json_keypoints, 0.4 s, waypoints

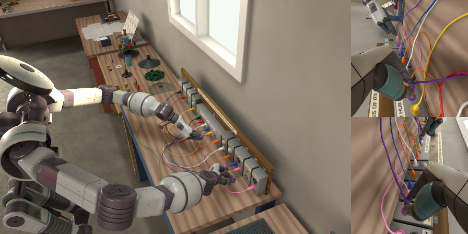R 889 -382 77, 77 -13 -62, 19 98 3, 0, tips 21 44 153, 24 72 156, 9 56 79. L 878 -24 72, 77 0 -63, -3 100 -3, 0, tips 17 -46 154, 26 -71 157, 9 -56 78. Base. Camera 375 -1187 1194, 24 76 -61, 93 -35 -7
{"right": {"points": [796.8, -366.3, 151.8, 887.3, -392.0, 76.7, 891.1, -372.4, 77.2], "thumb": [21.4, 44.1, 153.0], "index": [24.0, 71.8, 155.9], "middle": [8.9, 55.9, 78.7]}, "left": {"points": [785.4, -24.0, 148.6, 877.9, -13.7, 72.1, 878.4, -33.7, 72.7], "thumb": [17.0, -45.7, 154.4], "index": [25.9, -71.3, 156.9], "middle": [8.7, -55.6, 78.5]}, "base": [0.0, 0.0, 0.000]}

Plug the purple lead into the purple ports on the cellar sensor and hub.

{"right": {"points": [836.9, -382.4, 130.6, 930.2, -390.0, 54.9, 930.1, -370.0, 55.5], "thumb": [23.8, 56.1, 149.0], "index": [25.8, 58.6, 150.9], "middle": [8.8, 55.9, 78.6]}, "left": {"points": [834.3, -37.5, 129.7, 927.3, -28.8, 53.7, 927.6, -48.8, 54.4], "thumb": [22.6, -66.3, 148.3], "index": [27.9, -50.7, 149.8], "middle": [8.7, -55.6, 78.4]}, "base": [-0.1, 0.0, 0.000]}
